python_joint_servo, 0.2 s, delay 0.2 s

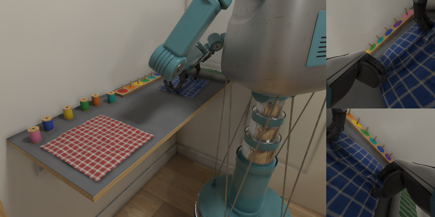R joints 53 0 -87 70 24 -50 45, 451 115 15, 0 0 -100, 77 63 0, 38, tips 15 21 124, 21 73 125, 4 74 125. L joints 2 40 -44 122 -12 -91 91, 330 261 14, 0 0 -100, -77 -64 0, 10, tips 16 -36 122, 21 -59 124, 4 -64 124. Torso joints 361. Base. Camera -620 702 461, 82 -33 -47, -36 -93 3
right.servo_j([0.931, 0.004, -1.512, 1.218, 0.418, -0.865, 0.780])
right.gripper.move(0.038)
right.move_thumb(0.015, 0.021, 0.124)
right.move_index(0.021, 0.073, 0.125)
right.move_middle(0.004, 0.074, 0.125)
left.servo_j([0.035, 0.694, -0.762, 2.128, -0.206, -1.587, 1.591])
left.gripper.move(0.010)
left.move_thumb(0.016, -0.036, 0.122)
left.move_index(0.021, -0.059, 0.124)
left.move_middle(0.004, -0.064, 0.124)
torso.move(0.361)
base.move(0.000, 0.000, 0.000)

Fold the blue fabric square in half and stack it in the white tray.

right.servo_j([0.930, 0.005, -1.511, 1.220, 0.418, -0.868, 0.780])
right.gripper.move(0.054)
right.move_thumb(0.015, 0.011, 0.124)
right.move_index(0.022, 0.082, 0.125)
right.move_middle(0.004, 0.076, 0.125)
left.gripper.move(0.012)
left.move_thumb(0.015, -0.035, 0.123)
left.move_index(0.021, -0.059, 0.125)
left.move_middle(0.004, -0.062, 0.125)
